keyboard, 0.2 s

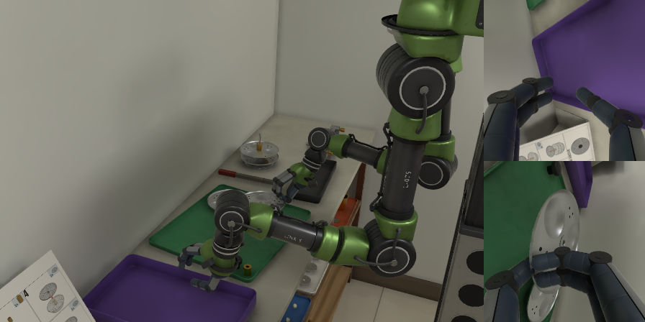R 107 843 1447, -82 42 -40, -38 -91 -18, 0, tips 0 -28 147, 12 -22 113, -12 -23 114. L -104 810 1023, -58 70 43, 47 71 -52, 29, tips 0 24 145, 12 -22 147, -12 -22 147. Base. Camera 964, 1 45 89, 100 -2 0

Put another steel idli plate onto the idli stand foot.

L> d3 f5 w1 k4 e7 l2
